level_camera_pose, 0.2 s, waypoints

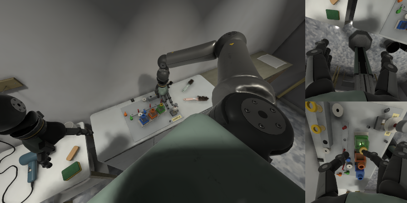R 63 645 509, 0 100 0, 65 0 -76, 35, tips 0 -28 145, 23 98 133, 0 26 146, -23 98 133. L -309 417 109, 0 100 0, 78 0 63, 126, tips 0 76 145, 23 -74 147, 0 -74 147, -23 -74 147. Base. Head -39 53. Camera 799, 0 80 60, 100 0 0
R516661377500600500565500424035t500500500i500500500m500500500r500500500 L423604277500600500578500563126t500500500i500500500m500500500r500500500 B500500500 E500500

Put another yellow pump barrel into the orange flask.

R512661391500600500565500424036i500503497r500503497
